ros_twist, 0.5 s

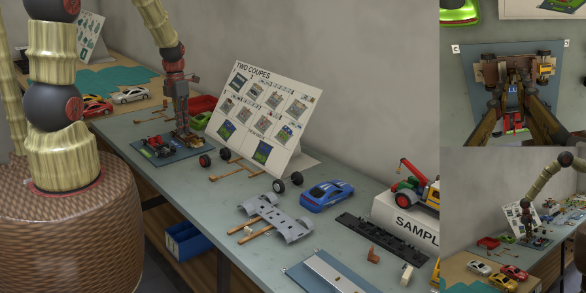R 499 242 56, 1 -15 -99, 1 -99 15, 13. Base. Camera -147 -896 647, 52 72 -46, 81 -58 1

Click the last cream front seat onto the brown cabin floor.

twist: {linear: {x: -0.014, y: -0.047, z: 0.074}, angular: {x: -0.01, y: 0.00, z: -0.56}}
gripper: {position: 0.012}
cmd_vel: {linear: {x: 0.000, y: 0.000}, angular: {z: 0.000}}
